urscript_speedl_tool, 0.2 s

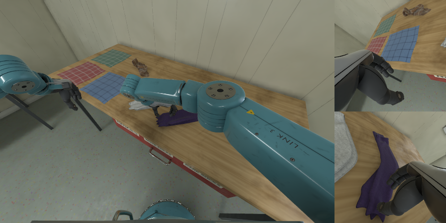R -13 454 366, 3 100 1, 98 -3 21, 46, tips 15 16 124, 22 78 125, 4 77 125. L -379 358 352, 0 100 0, 30 -1 -95, 50, tips 15 -14 124, 21 -79 125, 4 -79 125. Base. Head 0 50. Camera 1311, 0 77 64, 100 0 0

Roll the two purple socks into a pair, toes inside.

speedl(in_tool([-0.005, -0.009, 0.009, 0.02, -0.02, 0.03]), a=5) # right
rq_move(133) # right
set_thumb([0.000, 0.000, 0.000]) # right
set_index([0.000, 0.000, 0.000]) # right
set_middle([0.000, 0.000, 0.000]) # right
speedl(in_tool([0.000, 0.000, 0.000, 0.00, 0.00, 0.00]), a=5) # left
rq_move(122) # left
set_thumb([0.000, 0.000, 0.000]) # left
set_index([0.000, 0.000, 0.000]) # left
set_middle([0.000, 0.000, 0.000]) # left
set_base([0.000, 0.000, 0.00])
set_head([0.00, 0.00])
